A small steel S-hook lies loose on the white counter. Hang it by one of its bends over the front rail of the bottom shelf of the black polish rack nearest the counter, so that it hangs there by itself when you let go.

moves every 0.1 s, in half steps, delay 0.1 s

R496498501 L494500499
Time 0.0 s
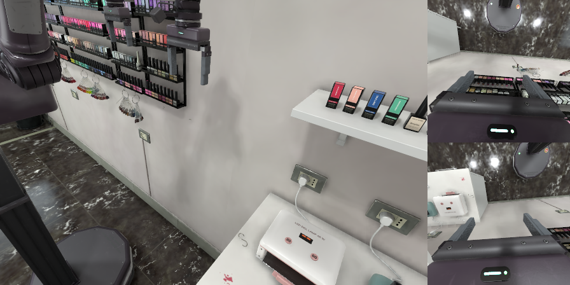C533 R487547401500600500422500562110e420480366 L409542494500600500422500563110e330478486

R494500499 L494502499
R496508498e505510504 L497508499e508512497
R497518499e505522504 L497518499e507524495
R496528501e505532507 L494528499e507532495
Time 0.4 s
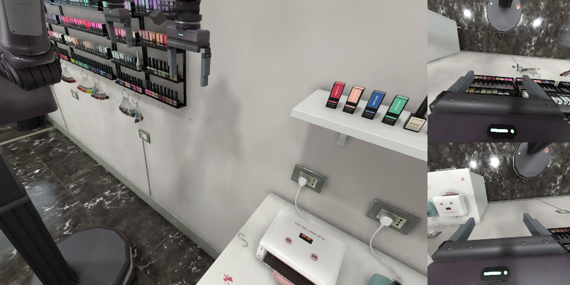C533 R487549401500600500422500562110e420482365 L409544494500600500422500563110e330480487

R496536501e503538505 L494536499e505540497
R496542501e504542502 L496544501e506544501
R496548498e508546497 L496552501e506546508
R496544498e507544500 L494546499e505544504
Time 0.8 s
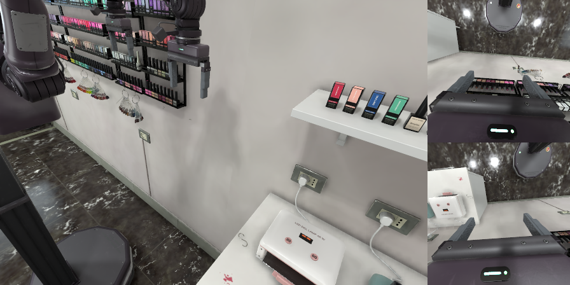C533 R487559401500600500422500562110e420492365 L409554494500600500422500563110e330489488

R496538501e503540505 L496538498e506542498
R496536501e503540505 L496538498e507542495
R496538498e505542504 L494540499e506542498
R496536498e503540505 L496538501e507542495
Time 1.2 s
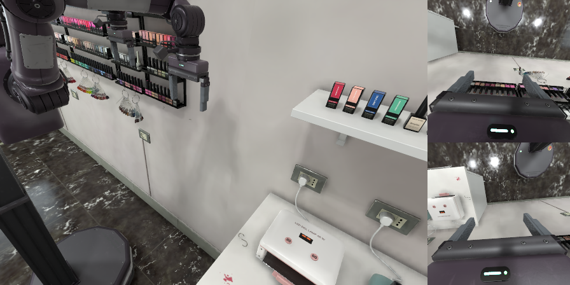C533 R487568401500600500422500562110e421501364 L409563494500600500422500563110e330498488

R496538501e503540505 L497538499e506542498
R496538501e503540505 L496538498e505542497
R497538499e505540504 L494540499e506542498
R497536499e503540505 L496538501e506542498
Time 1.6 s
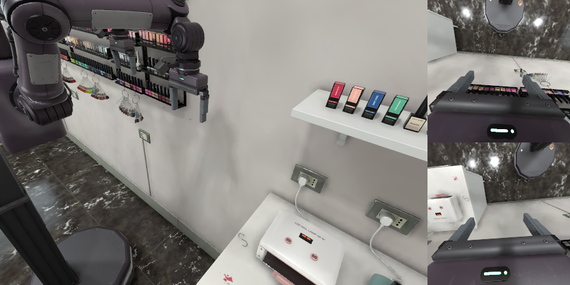C533 R487577401500600500422500562110e421509365 L409572494500600500422500563110e330507488

R496536501e503538505 L496536501e505540497
R494538499e505540504 L494538499e505540497
R496536498e503540505 L496538498e505542497
R497536499e503540505 L497538499e507542495
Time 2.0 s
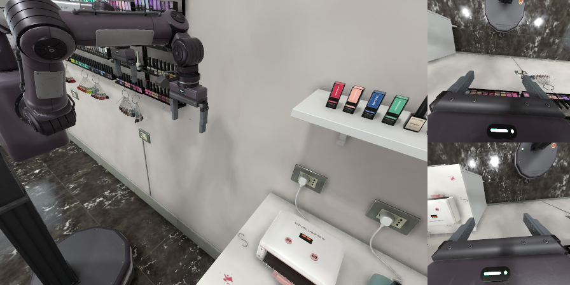C533 R487586401500600500422500562110e421518365 L409581494500600500422500563110e330515488

R497538499e503540505 L497538499e506542498
R496538501e505540504 L496538501e506542498
R496538501e505540504 L496540501e504542499
R496536501e503540505 L494536499e505540497
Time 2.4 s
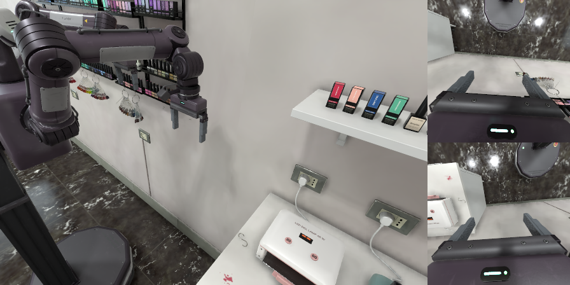C533 R487594401500600500422500562110e421527365 L409590495500600500422500563110e330524488

R496536498e503540505 L496536498e505540497
R496534498e503540505 L496536498e505540497
R497536499e503540505 L497538499e505542497
R497532499e501538509 L497534499e506540491
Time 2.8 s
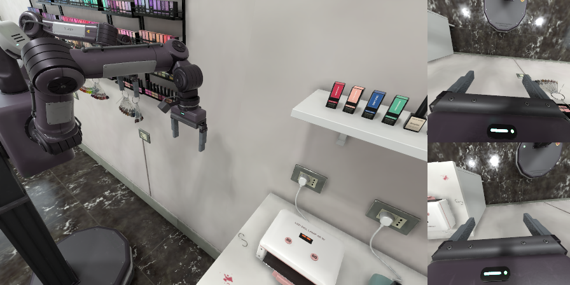C533 R487603401500600500422500562110e421536365 L409598494500600500422500563110e330533488

R497524499e499532513 L496526501e505536487
R496514501e501522509 L496514501e506524491
Le505510497
hold
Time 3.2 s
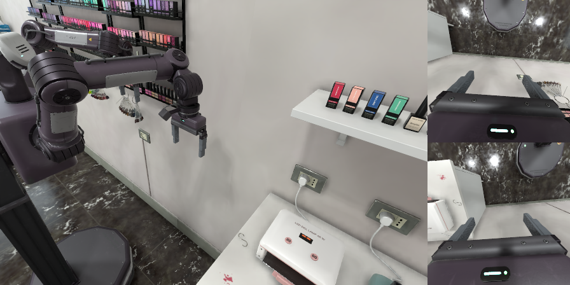C533 R487607401500600500422500562110e420540366 L409602494500600500422500563110e330538486

hold
hold
hold
R514508488500498500460e505500511
R530518477500494500460e511500519
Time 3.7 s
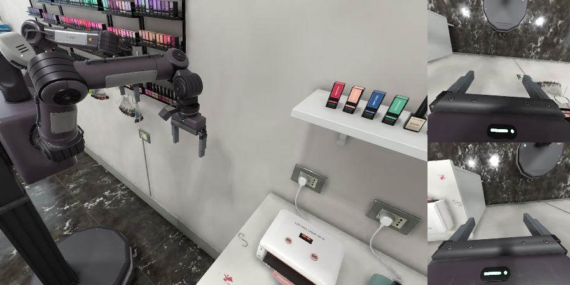C533 R489607400500600500421500562110e420540366 L409602494500600500422500563110e330538486

R548528467502486499460e524506520
R559534462501478497500
R563536457499470498500
R564538456499464498460
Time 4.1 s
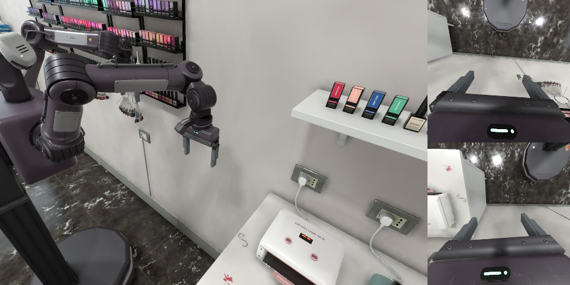C533 R501615392500600500413500548084e426542371 L409602494500600500422500563110e330538486

R564540456501462497460
R564542456501464497470
R563544457499464498500
R561548458500464500500
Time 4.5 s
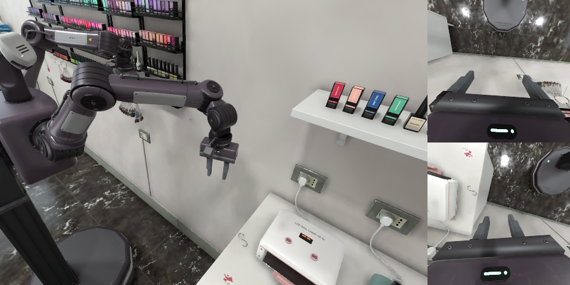C533 R516624383500600500402500522040e436548376 L409602494500600500422500563110e330538486

R559552459500464500500
R556556462501462497500
R553562464501462497500
R548566467501464497500
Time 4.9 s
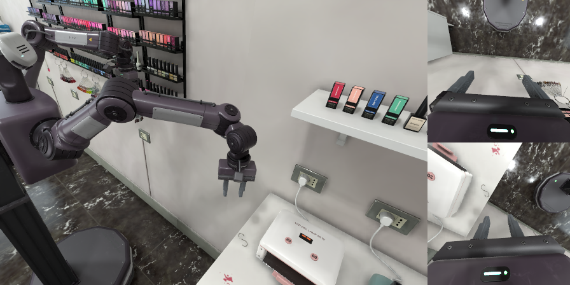C533 R529637374499600500400499494040e447559380 L409602494500600500422500563110e330538486

R541576472501466497500
R536582478501470497500
R525582483501482497500
R515576490502494499500
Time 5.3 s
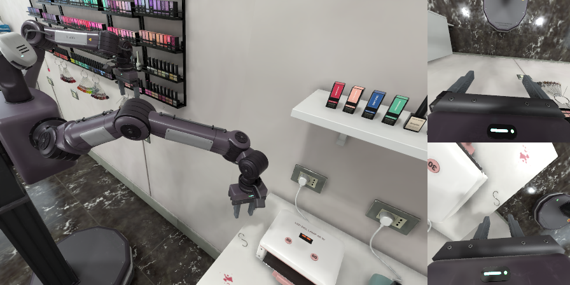C533 R538655369500600500404500472040e454572380 L409602494500600500422500563110e330538486

R507558495
R499540498
R496518501499500498500
hold
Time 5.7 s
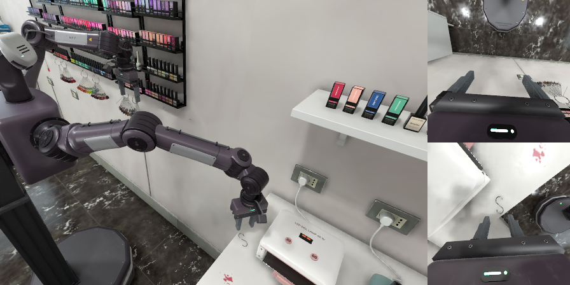C533 R539665368500600500404500472040e457578379 L409602494500600500422500563110e330538486

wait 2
R496498501
hold
R493496500
R491496501
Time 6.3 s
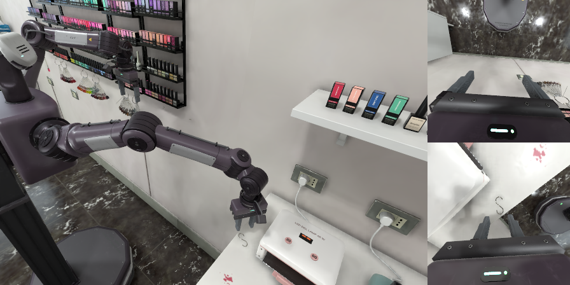C533 R539665368500600500404500472040e456578379 L409602494500600500422500563110e330538486

hold
R494496499
hold
hold
R493512500
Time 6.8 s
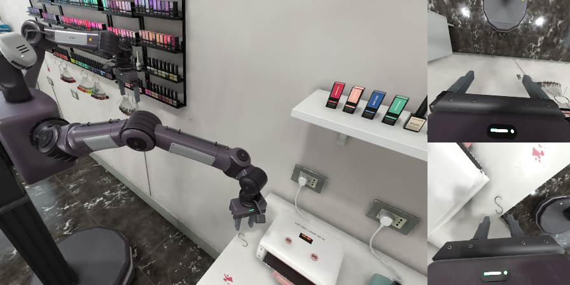C533 R539664368500600500404500472040e456577379 L409602494500600500422500563110e330538486

R491528501
R493540500500502500500
R496544501
R496540501502502499500
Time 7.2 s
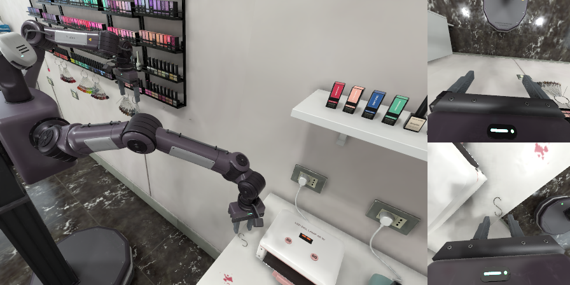C533 R538672368500600500404500473040e457581379 L409602494500600500422500563110e330538486

R496528501
R496516501
R494508499
hold
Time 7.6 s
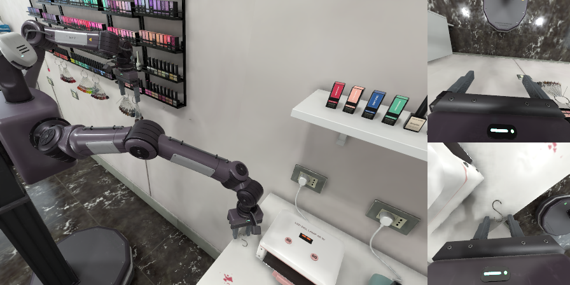C533 R538678368500600500404500474040e458584378 L409602494500600500422500563110e330538486

hold
hold
R494502499500500500495
hold
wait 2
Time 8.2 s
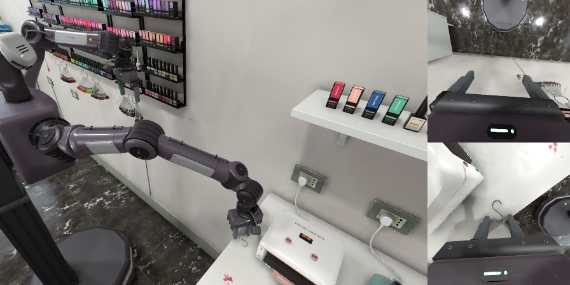C533 R538678368500600500404500473040e458584378 L409602494500600500422500563110e330538486

R497502499500500500495
hold
R496502501502500499495
hold
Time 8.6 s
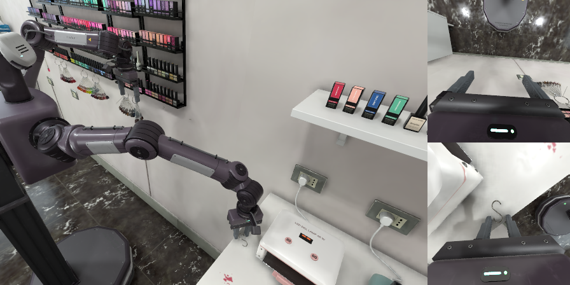C533 R538678368500600500404500474027e458584378 L409602494500600500422500563110e330538486

R496502501500500500495
hold
R498502501500500500495
hold
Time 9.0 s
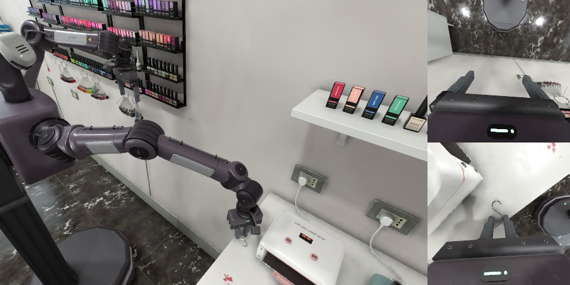C533 R538678368500600500403500474020e458585378 L408602494500600500422500563110e330538486

hold
hold
R493486500500500500495
R491468504
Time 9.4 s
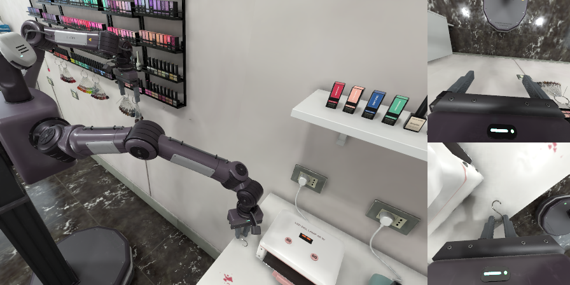C533 R538677368500600500403500474020e458584378 L409602494500600500422500563110e330538486

R481442515
R466424525502498499500
R448416541506490501500
R431418555511480505500
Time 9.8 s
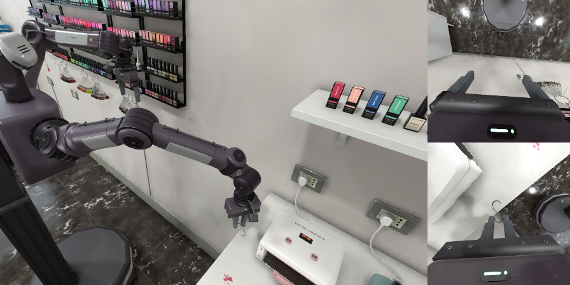C533 R532663374500600502404501471019e452570376 L409602494500600500422500563110e330538486

R423428565519468506500
R421440569527456508500
R424450569533450506500
R425456568536448502500e461472464
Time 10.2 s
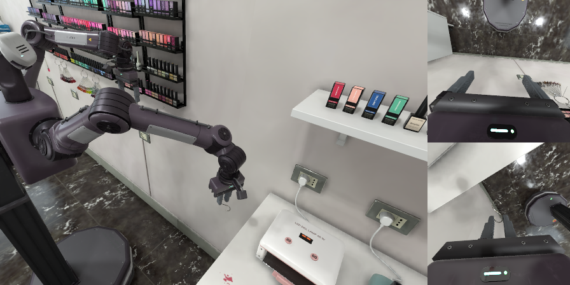C533 R516649389493598519417505444019e441557367 L409602494500600500422500563110e330538486

R425458568538448498500
R425458571538448496500
R425460571539450493500
R427464570540452492500
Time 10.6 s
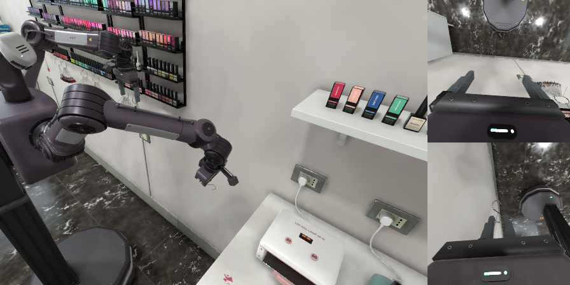C533 R500641404485590542445527421019e432554357 L409602494500600500422500563110e330538486

R427466570543454488500
R427466570543456485500
R425466571544458482500
R428466571544460479500
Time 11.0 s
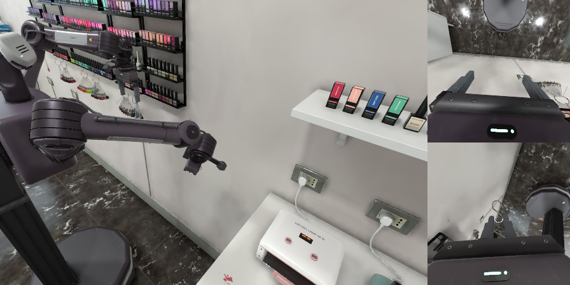C533 R484634419476575562477558421019e425559345 L409602494500600500422500563110e330538486

R428466571545464477500
R428468571545466477500e490540464
R430468572546468476500e497540471
R430470572548472472500
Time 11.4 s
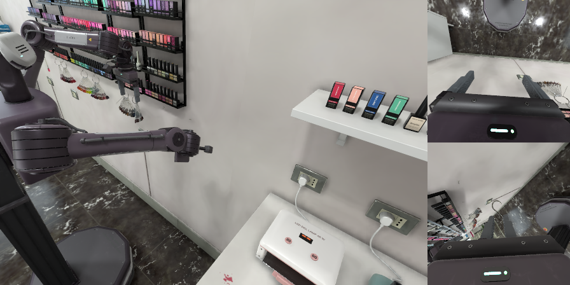C533 R469627436469556577509582444019e422567336 L409602494500600500422500563110e330538486

R432470574547474470500
R432470574549476469500
R434470574550480466500
R436470573550484466500
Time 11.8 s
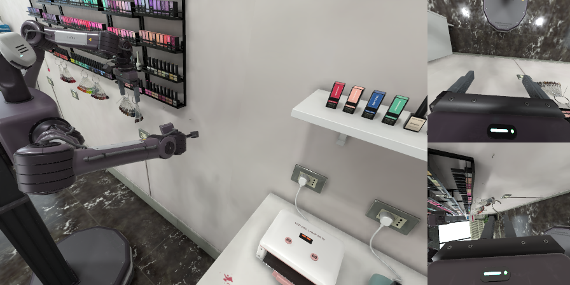C533 R455621452465533588538591481019e424576333 L409602494500600500422500563110e330538486

R437470575550488466500
R438470579550490466500
R439472588546494468500
R441472598540496473500
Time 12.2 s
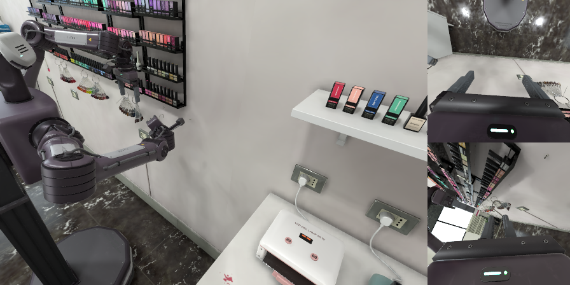C533 R441614470463508592560578517019e434585337 L409602494500600500422500563110e330538486

R449474605526498482500
R463478608512502489500
R485484598502502496500
R502488584
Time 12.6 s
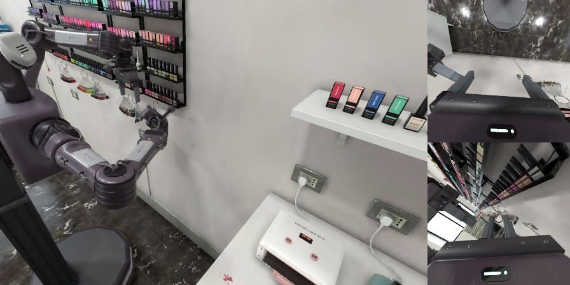C533 R434610493463500593567569527019e450604352 L409602495500600500422500563110e330538486

R513494561
R516498538
R510500515
hold
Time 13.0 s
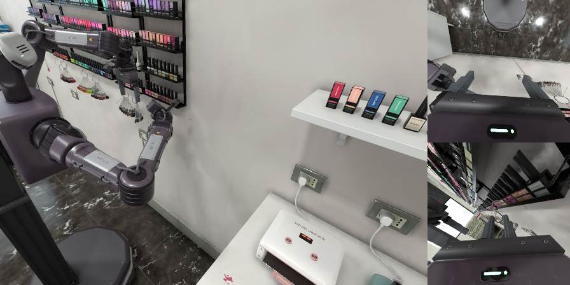C533 R437609503463500593567570527019e454612361 L409602494500600500422500563110e330538486

hold
hold
hold
hold
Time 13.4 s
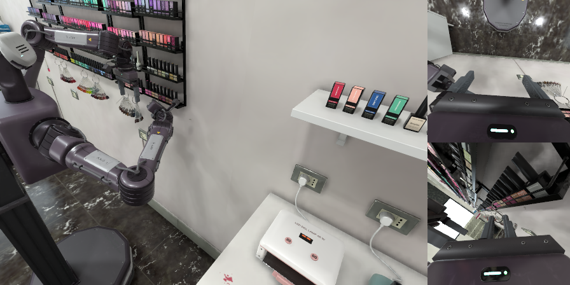C533 R437609503463500593567570527019e454612361 L409602494500600500422500563110e330538486

R498500501
R500500500
R499498498
hold
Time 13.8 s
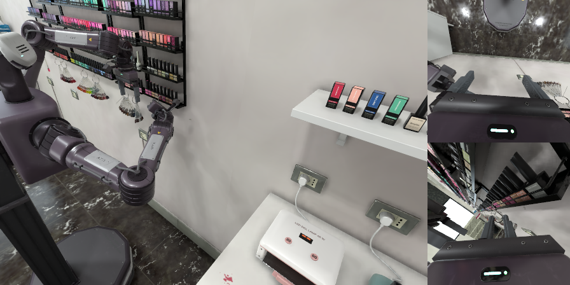C533 R437609503463500593567570527019e454612361 L409602494500600500422500563110e330538486

hold
hold
R509500513503500493500
R521502527505500487500
R520504525
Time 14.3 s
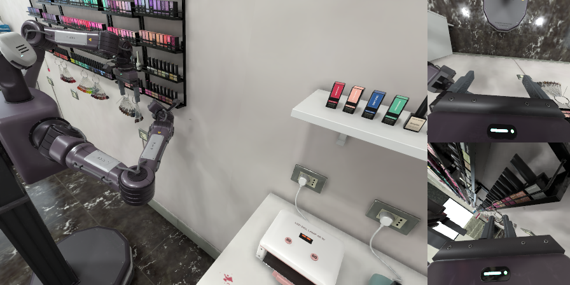C533 R439609505463500593569567528019e455614365 L409602494500600500422500563110e330538486

R511506517
R504508509
R502510506502500499500
R501512504502500496500
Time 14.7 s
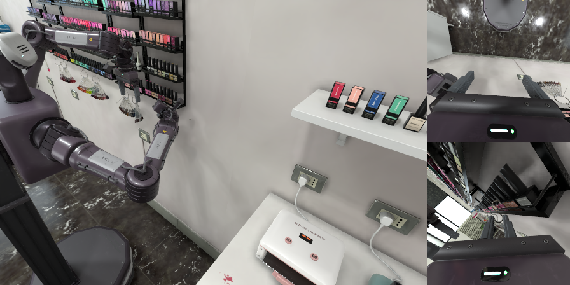C533 R442611508463500593571565528019e456616368 L409602494500600500422500563110e330538486

R499512503501500494500
R500512500503500491500
R500512500507500485500
R503512501510500479500
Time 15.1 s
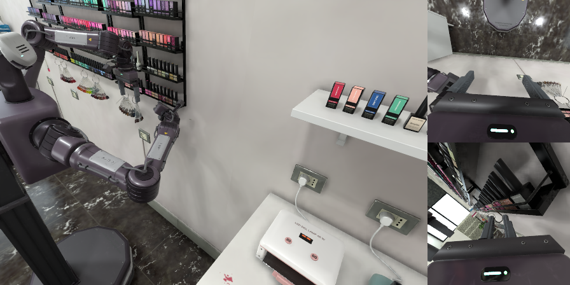C533 R443614509462500593574560530019e456617368 L409602494500600500422500563110e330538486

R503512501509500474500
R504508502511500473500
R502506503509500474500
R501504502506500484500
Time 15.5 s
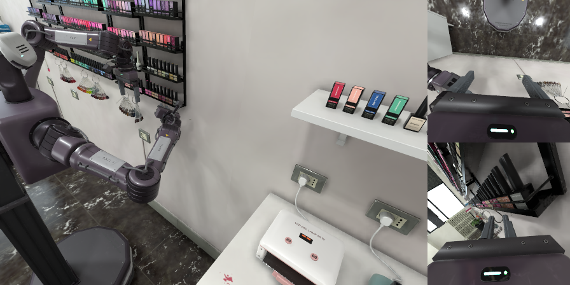C533 R444617509462500593584542534019e456617369 L409602494500600500422500563110e330538486

hold
hold
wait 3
R494496499
hold
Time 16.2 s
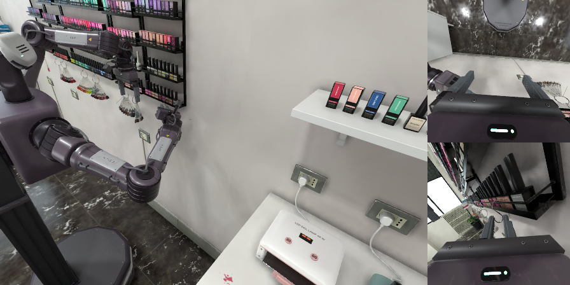C533 R445617510462500593586538535019e456617369 L409602494500600500422500563110e330538486

hold
hold
R497498499500500500526
hold
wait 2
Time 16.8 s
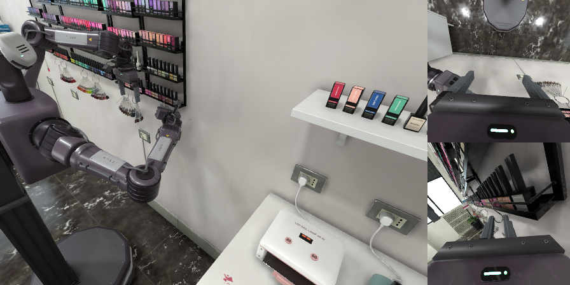C533 R444617509463500593586538535026e456617368 L409602494500600500422500563110e330538486

hold
hold
R500498493
R504498481
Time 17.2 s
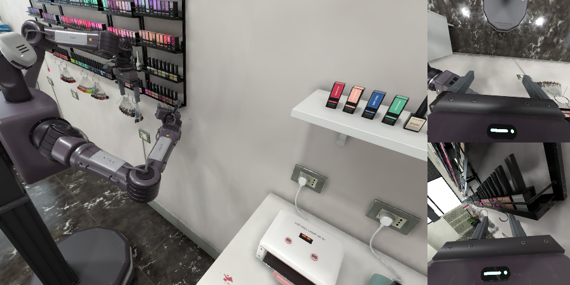C533 R445617509462500593586538535045e456617368 L409602494500600500422500563110e330538486

R509498460
R512498436
R510500418
R505498412
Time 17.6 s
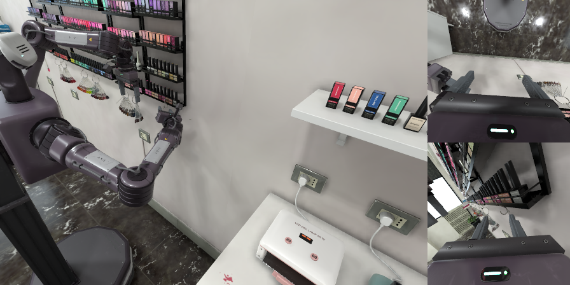C533 R448617496463500593586538534045e452609356 L409602494500600500422500563110e330538486

R500498422
R498498443
R496498466
R498500487
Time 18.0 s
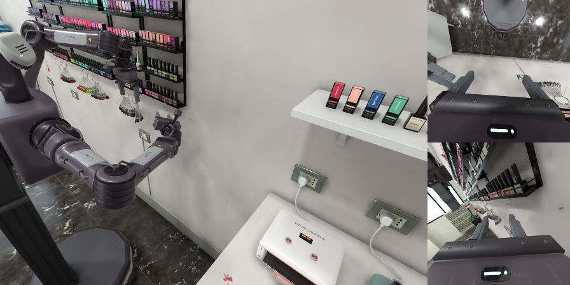C533 R448617483463500593586538534045e446598347 L409602494500600500422500563110e330538486

R498500497
hold
hold
hold
hold
